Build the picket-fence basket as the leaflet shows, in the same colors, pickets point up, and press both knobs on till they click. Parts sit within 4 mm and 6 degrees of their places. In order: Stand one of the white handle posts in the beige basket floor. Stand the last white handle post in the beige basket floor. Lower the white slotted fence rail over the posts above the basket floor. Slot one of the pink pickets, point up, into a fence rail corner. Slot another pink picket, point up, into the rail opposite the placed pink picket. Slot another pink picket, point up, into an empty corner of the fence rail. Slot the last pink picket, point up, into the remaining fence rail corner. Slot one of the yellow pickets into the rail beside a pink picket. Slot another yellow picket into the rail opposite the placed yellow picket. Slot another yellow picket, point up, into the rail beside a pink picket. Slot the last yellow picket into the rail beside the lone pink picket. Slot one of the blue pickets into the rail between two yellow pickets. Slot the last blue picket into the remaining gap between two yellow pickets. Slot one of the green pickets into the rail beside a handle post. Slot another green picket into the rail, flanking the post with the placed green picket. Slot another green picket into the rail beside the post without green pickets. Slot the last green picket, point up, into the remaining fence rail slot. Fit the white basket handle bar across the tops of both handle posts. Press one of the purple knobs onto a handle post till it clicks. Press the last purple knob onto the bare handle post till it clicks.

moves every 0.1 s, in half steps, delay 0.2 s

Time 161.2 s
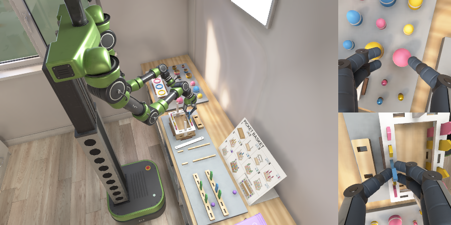C545 R515790530491598483404487475001t500489644i512508646m488508646e452721465 L496790599539587529541512409043t500531645i512470646m488471646e403732540

R498524498
R498522498
R498516498
hold
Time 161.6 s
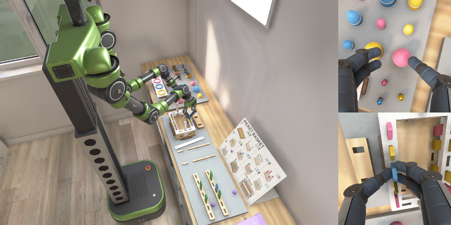C545 R515797530491598483404487475001t500489644i512508646m488508646e453720466 L496790599539587529541512409043t500531645i512470646m488471646e403732540

hold
R498498498
hold
Rt500508497i500491496
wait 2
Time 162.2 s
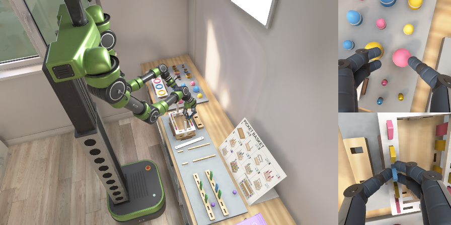C545 R515798530491598483404487475001t500489644i512508646m488508646e453720467 L496790599539587529541512409043t500531645i512470646m488471646e403732540

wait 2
Rt500504498i500496498m500496498
R499500496t500501500i500499500m500499500
Rt500498500i500502500m500502500
R498498498t500497500i500503500m500503500
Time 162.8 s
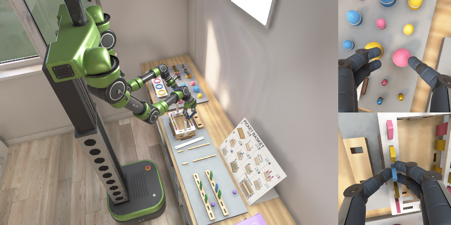C545 R515798530491598483404487475002t500488645i512508646m488508646e453720467 L496790599539587529541512409043t500531645i512470646m488471646e403732540

R498476498t500496500i500504500m500504500
R498450498t500492500i500509500m500509500
R504424493503500495500t500495500m500509500
R509414486509502488500
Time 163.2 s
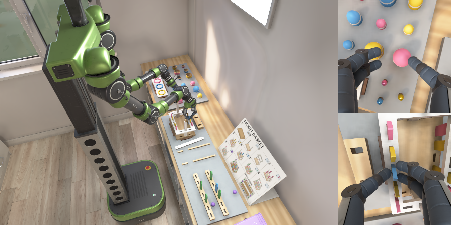C545 R515797530491598483404487475009t500485645i512511647m488511647e453720466 L496790599539587529541512409043t500531645i512470646m488471646e403732540

R522418472521504470500t500499500i500503500
R538426457530508453500
R559440433533510439500i500501500
R578452412533512431500
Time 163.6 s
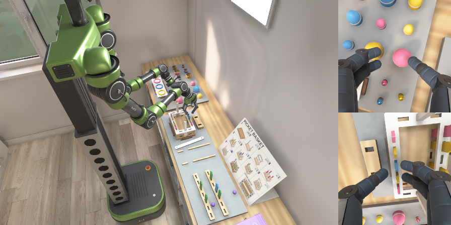C545 R518782527505600493403503476021t500481645i512518647m488519647e447726457 L496790599539587529541512409043t500531645i512470646m488471646e403732540

R586468391527510430500
R581478374523504431500
R566486362515498438500
R549490355510492443500
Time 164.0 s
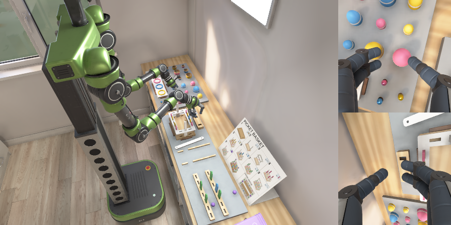C545 R533775511542590508411543486021t500480645i512519647m488519647e436731439 L496790599539587529541512409043t500531645i512470646m488471646e403732541

R531492353504488452500
R520496355498484461500
R512498366496484473500
R508498375492484480500
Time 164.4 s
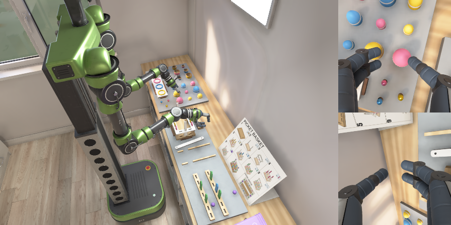C545 R541773487566574514428567484021t500480645i512519647m488519647e422733425 L496790599539587529541512409043t500531645i512470646m488471646e403732541

R505498378490486490500
R505500370486488497500
R505500370485492503500
R505502376484494509500
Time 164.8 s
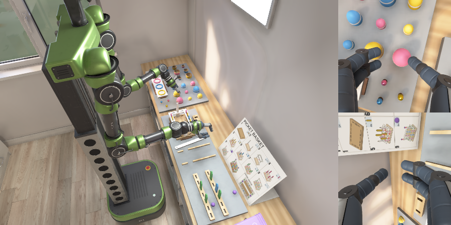C545 R542773466570569517436572474021t500480645i512519647m488519647e412732423 L496790599539587529541512409043t500531645i512470646m488471646e403732541

R505502389485496515500
R506508385483498523500
R507512369479502532500
R510516347475506544500
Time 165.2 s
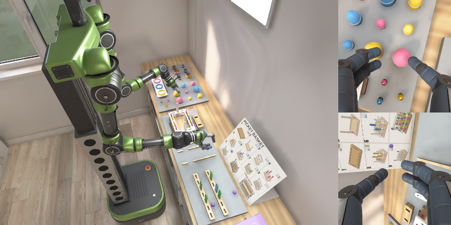C545 R543773446565575513432565465021t500480645i512519647m488519647e410731427 L496790599539587529541512409043t500531645i512470646m488471646e403732541

R512522333474512556500
R513532329474520566500
R514544333476526575500
R514558354480528577500
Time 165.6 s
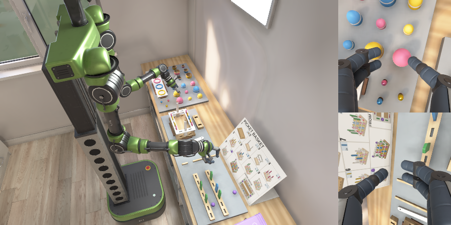C545 R545776424546589501418543461022t500480645i512519647m488519647e417732429 L496790599539587529541512409043t500531645i512470646m488471646e403732541

R513572388486526575500
R510578431491518562500
R505572466494510540500
R500554490
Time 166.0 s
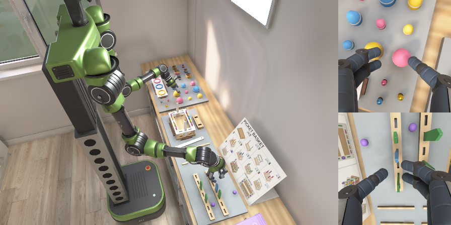C545 R546789399499599488404496474022t500480645i512519647m488519647e446730422 L496790599539587529541513409043t500531645i512470646m488471646e403732541

R496530499
hold
hold
hold
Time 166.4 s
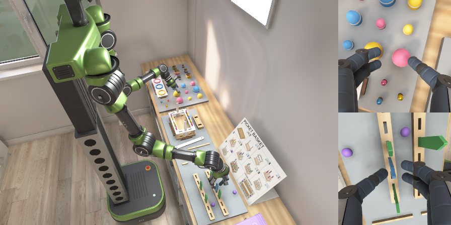C545 R546796397490599486404487476022t500480645i512519647m488519647e451729421 L496790599539587529541513409043t500531645i512470646m488471646e403732540

hold
hold
hold
R498498502
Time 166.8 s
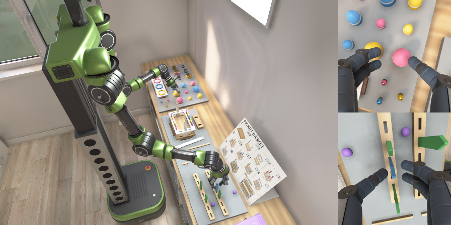C545 R546796397490599486404487476022t500480645i512519647m488519647e451729421 L496790599539587529541513409043t500531645i512470646m488471646e403732541

R497498504
hold
hold
hold
R500512500t500502500i500497500m500497500
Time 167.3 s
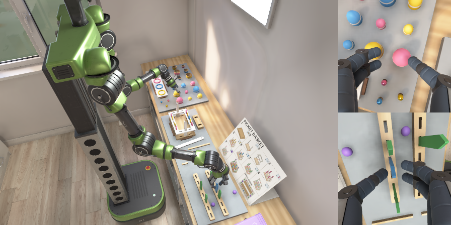C545 R546796397491599486404487476022t500480645i512519647m488519647e451729421 L496790599539587529541513409043t500531645i512470646m488471646e403732541

R502522502t500504500i500495500m500495500
R502522502i500495500
Rt500504500i500495500m500495500
R498502500t500504500i500495500m500495500
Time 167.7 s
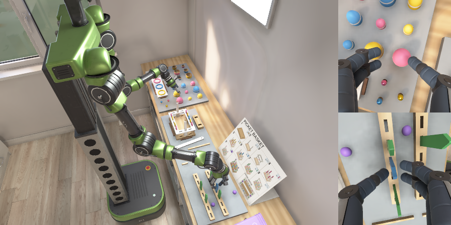C545 R546799398490599486404487476015t500483645i512515647m488515647e452729421 L496790599539587529541513409043t500531645i512470646m488471646e403732541

Rt500504500i500495500m500495500
Rt500504500i500495500m500495500
Rt500504501i500495500m500495500
Rt500504501i500495500m500495500
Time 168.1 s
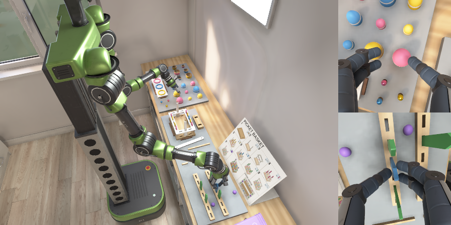C545 R546800398491599486404487475005t500488645i512510647m488510647e452729421 L496790599539587529541513409043t500531645i512470646m488471646e403732541

Rt500501499i500498499m500498499
Rt500505497i500496498m500496498
Rt500509495i500493496m500493496
Rt500511495i500492496m500492496
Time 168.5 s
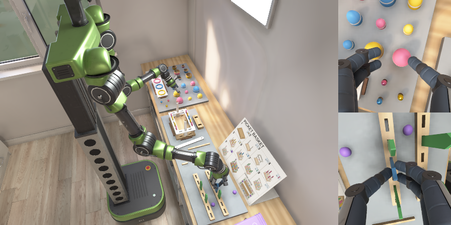C545 R546799398491599486404487476003t500488646i512508647m488508647e452729421 L496790599539587529541513409043t500531645i512470646m488471646e403732541

R498494500
R498472500i500492497
R498442500
R497406504
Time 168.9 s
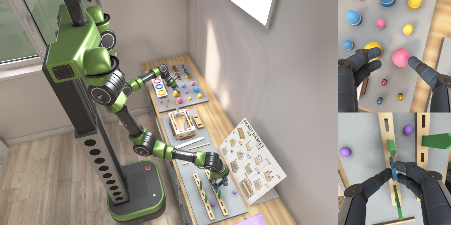C545 R546799398491599486404487475001t500489645i512508646m488508646e452729421 L496790599539587529541513409043t500531645i512470646m488471646e403732541

R496380507501500494500
R492374517502494472500
R486382530505488446500
R476398558507482426500
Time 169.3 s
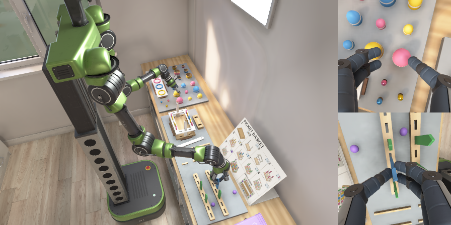C545 R547781399495599487404492475001t500489645i512508646m488508646e448730422 L496790599539587529541513409043t500531645i512470646m488471646e403732541

R470412586511480417500
R466444613514480421500
R467478630519484430500
R468512634522490443500
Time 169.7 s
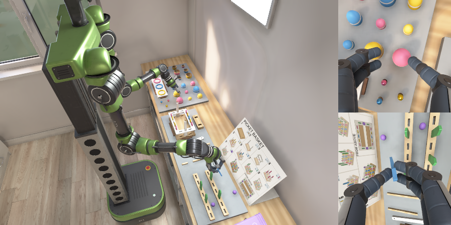C545 R544766411539592494413534465001t500489645i512508646m488508646e423733428 L496790599539587529541513409043t500531645i512470646m488471646e403732540

R471532631524498454500
R469542620521504466500
R467540610520506474500
R460536604516508481500
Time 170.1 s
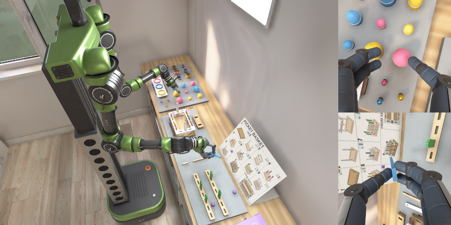C545 R540768432562578505427560467001t500489645i512508646m488508646e408731430 L496790599539587529541512409043t500531645i512470646m488471646e403732541

R454532605515510489500
R449526606511512494500
R446520603508512502500
R441514598504512509500
